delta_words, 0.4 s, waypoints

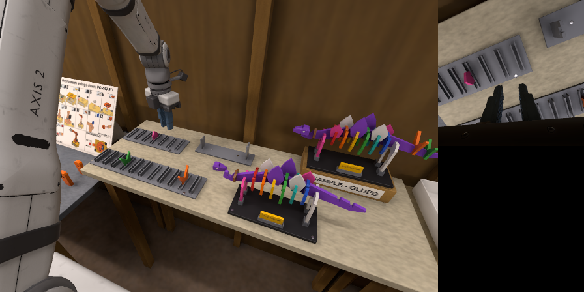R -175 370 602, 0 100 -1, 78 0 -62, 22. Base. Camera 471, 0 61 79, 100 -1 0

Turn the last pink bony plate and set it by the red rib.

R left 61 down 27 away 48 ccw 15 B500500500
